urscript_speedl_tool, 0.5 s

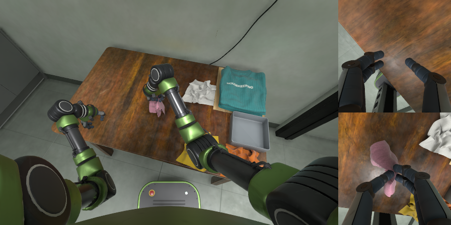R -58 695 483, 16 96 22, 95 -21 22, 0, tips 0 -9 146, 12 5 147, -12 6 147. L -402 767 378, -9 99 8, 80 2 60, 44, tips 0 31 146, 12 -30 147, -12 -30 147. Base. Head 0 60. Camera 859, 0 87 50, 100 0 0

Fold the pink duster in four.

speedl(in_tool([-0.008, 0.037, -0.015, -0.05, 0.03, 0.04]), a=5) # right
rq_move(255) # right
set_thumb([0.000, 0.000, 0.000]) # right
set_index([0.000, 0.000, 0.000]) # right
set_middle([0.000, 0.000, 0.000]) # right
speedl(in_tool([0.000, 0.000, 0.000, 0.00, 0.00, 0.00]), a=5) # left
rq_move(166) # left
set_thumb([0.000, 0.000, 0.000]) # left
set_index([0.000, 0.000, 0.000]) # left
set_middle([0.000, 0.000, 0.000]) # left
set_base([0.000, 0.000, 0.000])
set_head([0.00, 0.00])
